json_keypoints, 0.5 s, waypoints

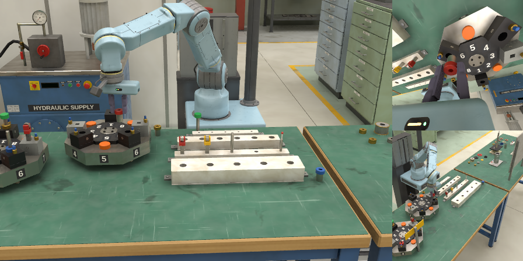R 556 -337 188, 0 0 -100, -17 -98 0, 25. Base. Camera 1800 -152 655, -91 5 -40, 5 100 0
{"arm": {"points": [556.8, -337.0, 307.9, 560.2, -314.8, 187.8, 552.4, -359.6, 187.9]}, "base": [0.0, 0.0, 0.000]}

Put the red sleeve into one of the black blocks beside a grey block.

{"arm": {"points": [540.2, -453.3, 304.7, 544.5, -438.1, 184.6, 536.4, -470.1, 184.8]}, "base": [0.0, -0.1, 0.000]}
